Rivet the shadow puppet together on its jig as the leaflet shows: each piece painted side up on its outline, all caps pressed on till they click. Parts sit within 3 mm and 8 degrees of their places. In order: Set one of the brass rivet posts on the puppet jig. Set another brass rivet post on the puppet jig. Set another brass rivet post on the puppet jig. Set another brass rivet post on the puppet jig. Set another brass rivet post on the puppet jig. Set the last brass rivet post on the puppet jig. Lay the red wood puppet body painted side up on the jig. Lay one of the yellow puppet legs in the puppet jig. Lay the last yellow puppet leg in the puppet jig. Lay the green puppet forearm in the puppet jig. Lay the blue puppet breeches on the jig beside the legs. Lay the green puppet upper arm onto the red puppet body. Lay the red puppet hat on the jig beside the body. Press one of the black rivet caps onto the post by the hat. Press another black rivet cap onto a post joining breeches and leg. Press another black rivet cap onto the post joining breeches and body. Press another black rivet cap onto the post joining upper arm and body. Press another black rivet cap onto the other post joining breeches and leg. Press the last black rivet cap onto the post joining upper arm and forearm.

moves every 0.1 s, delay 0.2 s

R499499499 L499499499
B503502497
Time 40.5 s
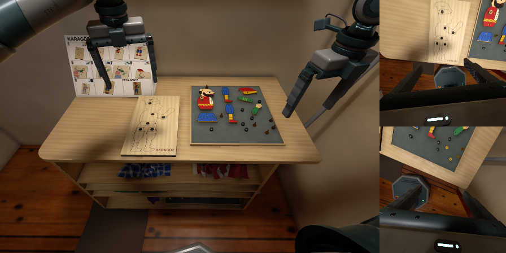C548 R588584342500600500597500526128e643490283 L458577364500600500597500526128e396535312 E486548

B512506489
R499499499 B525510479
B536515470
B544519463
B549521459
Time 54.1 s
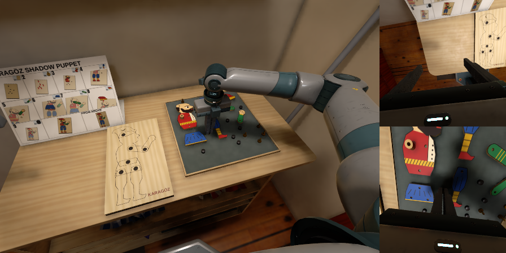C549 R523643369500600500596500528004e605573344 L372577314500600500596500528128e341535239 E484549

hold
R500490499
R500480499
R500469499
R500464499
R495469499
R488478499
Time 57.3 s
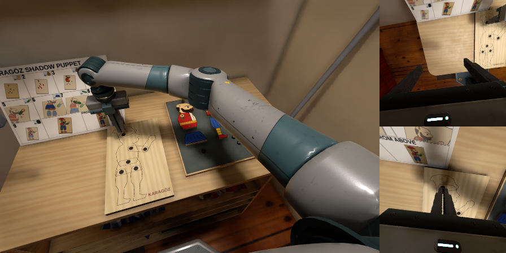C549 R432636364500600500596500528004e515568345 L372576313500600500596500528128e342534239 E484549

R501513500
R501513500
R501511500e497505497
R501509499e497502498
R501507499
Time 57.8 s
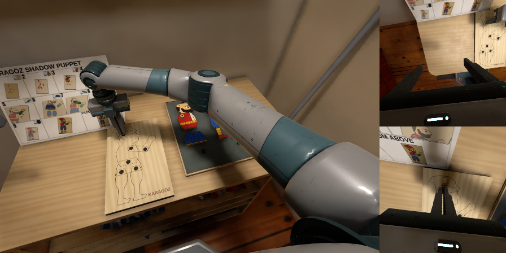C549 R432640364500600500596500528004e515571344 L372576313500600500596500528128e342534239 E484549

R501506499
R501504499
hold
hold
hold
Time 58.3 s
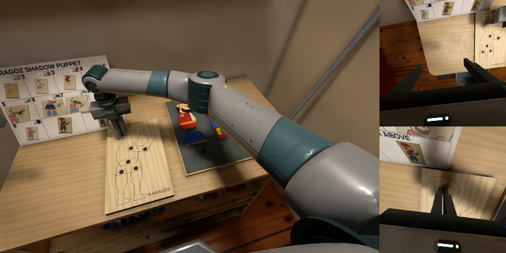C549 R432642364500600500596500528004e515571344 L372576313500600500596500528128e342534239 E484549

R501500499500500500520
hold
hold
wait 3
R501494499
R502486499
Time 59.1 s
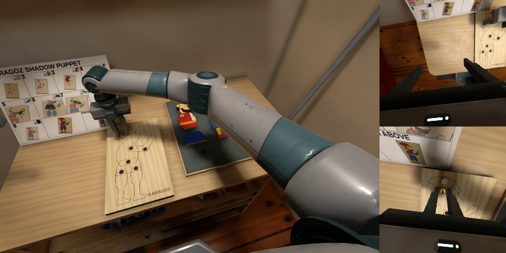C549 R432643364500600500596500528024e515571344 L372576313500600500596500528128e342534239 E484549

R502478500
R502472500
R503472502
R507477505
R516485512
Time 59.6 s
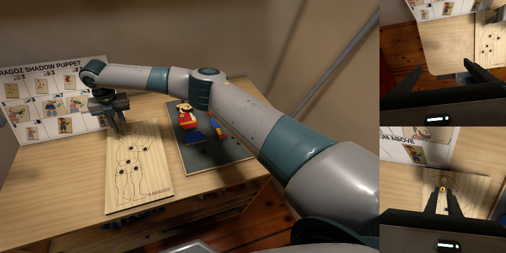C549 R432635364500600500596500528024e515568345 L372576313500600500596500528128e342534239 E484549

R527493522
R539496532
R549498540e537497514
R554499545e540498513
R557499547e539495513
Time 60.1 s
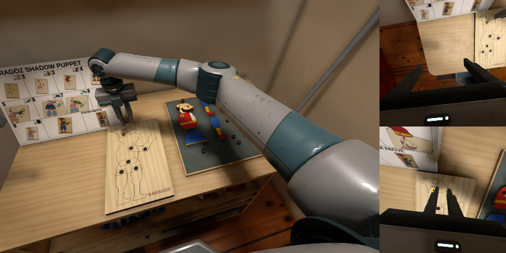C549 R442632373500600500596500528024e524566349 L372576314500600500596500528128e342534239 E484549

R557499548
R558498548500499500500
R558498549
R559499549
R558499548
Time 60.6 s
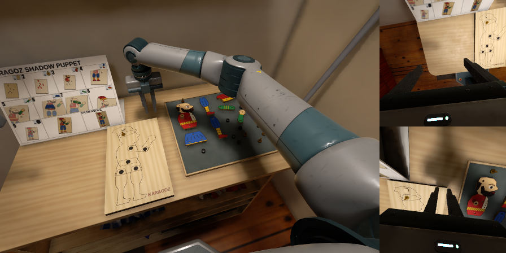C549 R464632392500600500596500528024e540564354 L372576313500600500596500528128e342534238 E484549

R559499548
R556501546
R552505543e512496501
R544509536
R533511527
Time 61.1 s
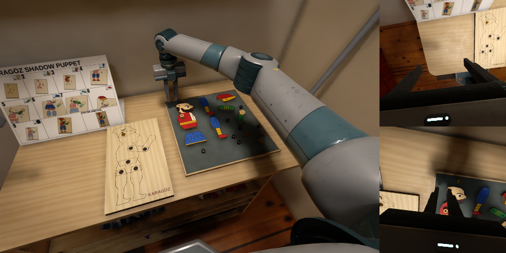C549 R485632411500600499596500529024e550564355 L372576313500600500596500528128e342534238 E484549

R522509517
hold
R506502503
hold
hold
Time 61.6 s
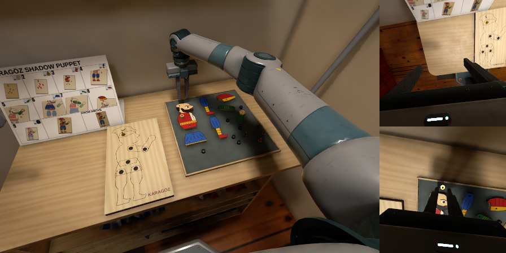C549 R494636419500600500596500529024e551564355 L372576313500600500596500528128e342534238 E484549

hold
R500504499
R499508500
R499513500
R499515500
R500514499
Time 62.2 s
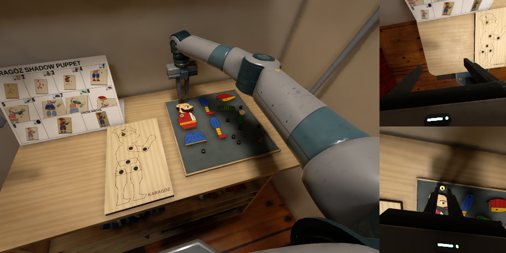C549 R493638419500600500596500529024e550565355 L372576313500600500596500528128e342534238 E484549

R500511499
hold
hold
hold
hold
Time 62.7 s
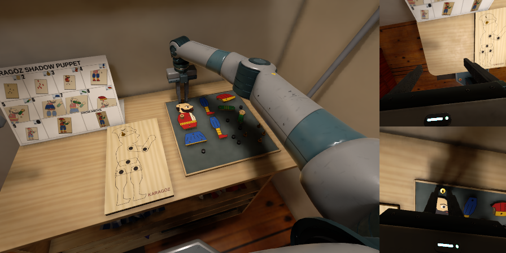C549 R493643419500600500596500529024e548567355 L372576313500600500596500528128e342534238 E484549

R501499498500500500476
hold
hold
R502499499
hold
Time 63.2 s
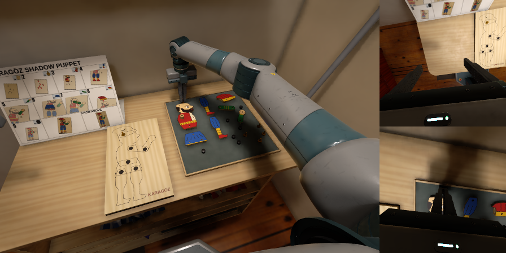C549 R493643419500600500596500529004e548567355 L372576313500600500596500528128e342534238 E484549

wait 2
R501489499
R501479499
R501468499
R501465497
R498469493
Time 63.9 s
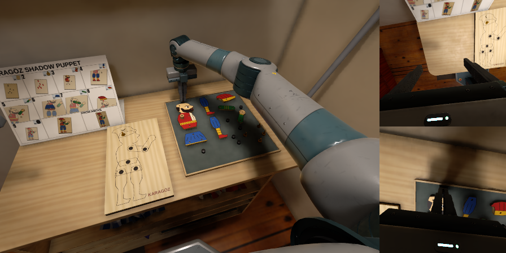C549 R493639419500600500596500529004e549565355 L372576313500600500596500528128e342534238 E484549

R495478487
R488487475e509496500
R482493463e510499501
R475497451
R472498443
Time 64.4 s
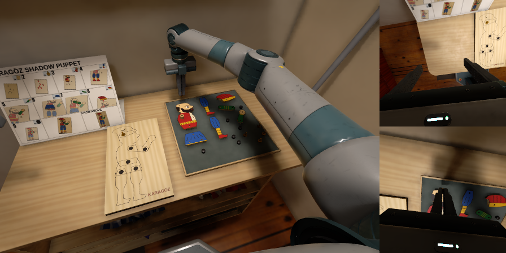C549 R491630415500600500596499528004e553562356 L372576313500600500596500528128e342534238 E484549

R469499439
R468499437
R468500437
R468500437
R468499437e486507498
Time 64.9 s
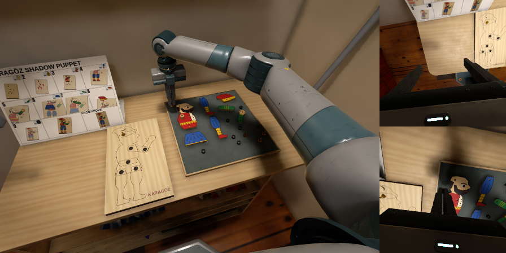C549 R479630393501600501596499528004e556565356 L372576313500600500596500528128e342535238 E484549

R467499437e481505498
R467499437
R468499437
R468499437
R468499437
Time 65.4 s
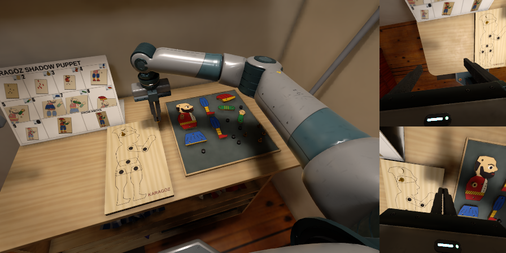C549 R466629369500600501596499529004e549567355 L372576313500600500596500528128e342534238 E484549

R468499437
R468499438
R468499438
R468500439
R470505441e461508487
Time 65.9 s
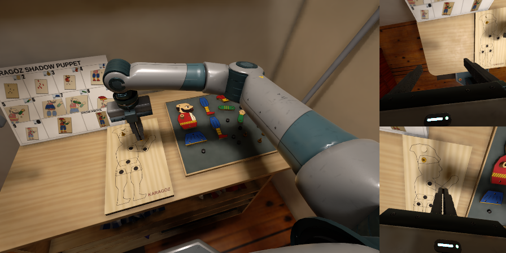C549 R454630345501600500596499528004e536570352 L372576313500600500596500528128e342534239 E484549

R473511446e463510486
R479514457
R485514469
R492510482
hold
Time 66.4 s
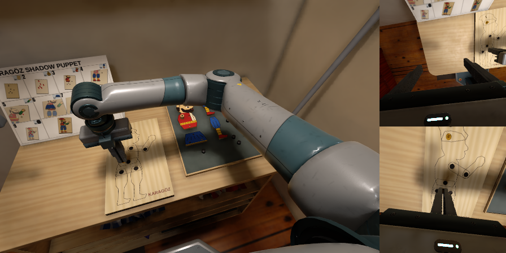C549 R443633324501600500596499528004e523574347 L372576314500600500596500528128e342534239 E484549

R500502496500500501500
hold
hold
hold
R501505500
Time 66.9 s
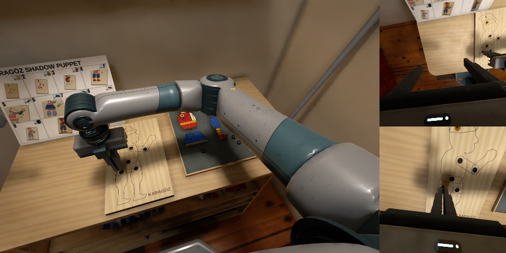C549 R441635321500600500596500529004e522575346 L372576314500600500596500528128e342534239 E484549

R501510500
R501513500
R501512500
R501510500
R501509500
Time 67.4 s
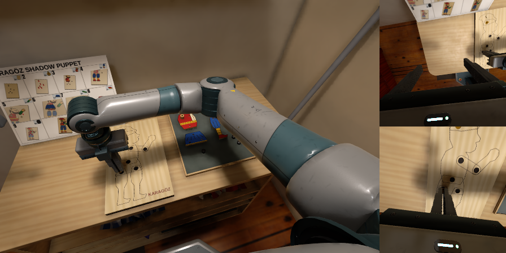C549 R441639321500600500596500529004e522577346 L372576314500600500596500528128e342534239 E484549

R501508499
R501507499
R501505499
hold
hold
